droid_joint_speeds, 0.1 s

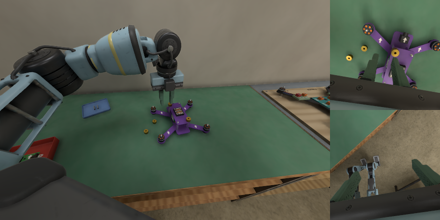R joints 26 121 29 123 127 -90 42, 366 -339 206, 0 0 -100, 0 -100 0, 110. L joints 130 29 -86 88 -83 98 -86, 557 138 99, 0 -1 -100, 56 -83 0, 28. Torso joints 334. Base. Head 19 44. Camera 216 27 389, 68 24 -69, 33 -95 0

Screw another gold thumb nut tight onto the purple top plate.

[0.04, 0.01, 0.02, -0.03, 0.03, -0.04, -0.01, 0.00, 0.15, 0.31, -0.08, 0.52, 0.20, -0.06, 1.98, 0.74, -0.019, 0.000, 0.000, 0.00, 0.00, 0.00]
